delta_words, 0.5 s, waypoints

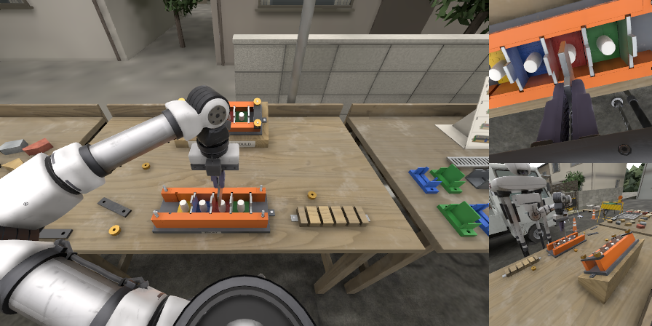R -69 406 329, 0 100 -1, 100 0 -1, 5. Base. Head 0 45. Camera 572, 0 71 71, 100 0 0

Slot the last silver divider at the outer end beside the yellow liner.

R left 144 down 23 away 5 tipaway 0 close 5 B500500500
